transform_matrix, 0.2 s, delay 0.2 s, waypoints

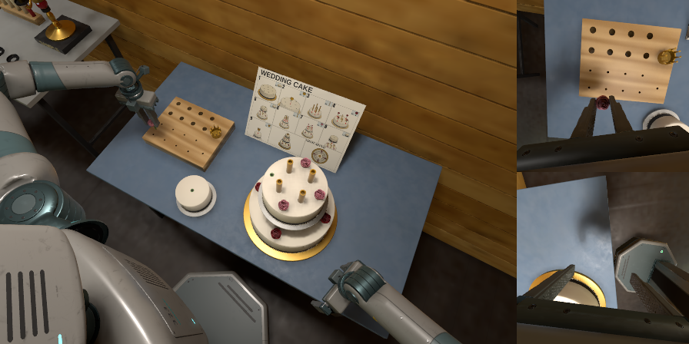R 424 -239 152, 0 14 -99, -100 1 0, 128. L 424 624 171, 1 0 -100, 48 -88 0, 30. Base. Camera 231 -172 1116, 30 33 -90, 69 -72 -3
right matrix: -0.006 -1.000 0.003 0.424 -0.990 0.006 0.143 -0.239 -0.143 -0.002 -0.990 0.152; gripper: 0.128
left matrix: 0.876 0.482 0.006 0.424 0.482 -0.876 0.002 0.624 0.007 0.001 -1.000 0.171; gripper: 0.030
base: 0.000 0.000 0.000

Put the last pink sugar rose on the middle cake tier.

right matrix: -0.004 -1.000 0.003 0.425 -0.989 0.004 0.146 -0.239 -0.146 -0.002 -0.989 0.152
left matrix: 0.870 0.493 0.002 0.448 0.493 -0.870 0.001 0.514 0.002 0.000 -1.000 0.215; gripper: 0.026
base: 0.000 0.001 0.000
